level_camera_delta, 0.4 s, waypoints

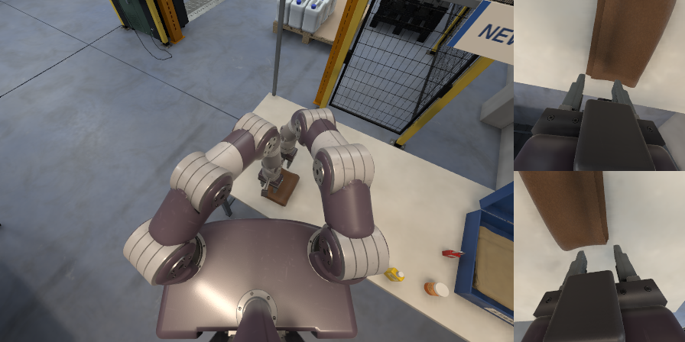R 126 861 500, 0 100 -1, -87 1 49, 52. L 57 862 373, 1 100 1, 87 0 -49, 52. Base. Head 0 62. Camera 1749, 0 88 47, 100 0 0

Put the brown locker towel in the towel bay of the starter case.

R500500499500500500500 L500500499500500500500 B467455501
